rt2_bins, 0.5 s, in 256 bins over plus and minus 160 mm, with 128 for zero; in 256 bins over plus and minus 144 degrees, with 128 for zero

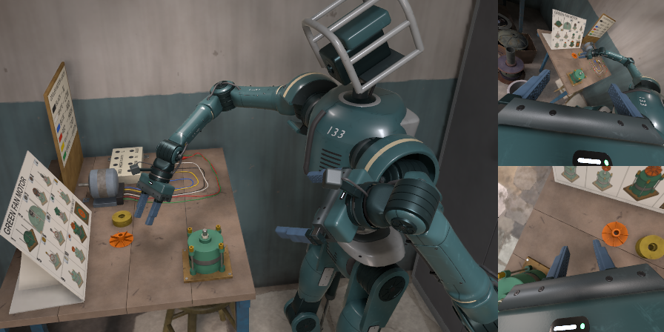R 559 -242 119, 48 26 -84, 45 -89 -2, 45. L 346 343 505, 39 -81 -43, -72 -56 40, 110. Base. Camera 653 940 973, -29 -81 -51, -94 34 0

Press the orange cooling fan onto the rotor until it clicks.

0 179 83 89 127 130 115 151 128 128 128 128 128 128 0 128 128 128
